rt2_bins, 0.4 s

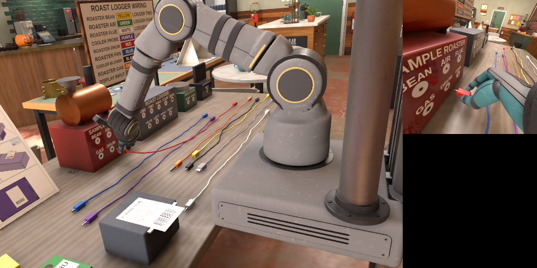R 607 -86 45, 57 -1 -82, -1 -100 0, 2, tips 13 29 104, 14 51 105, 5 38 52. Base. Camera -48 617 448, 43 -82 -37, -90 -44 -8

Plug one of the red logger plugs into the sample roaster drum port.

0 141 128 128 128 126 124 255 128 128 128 128 128 128 128 128 128 128 128 128
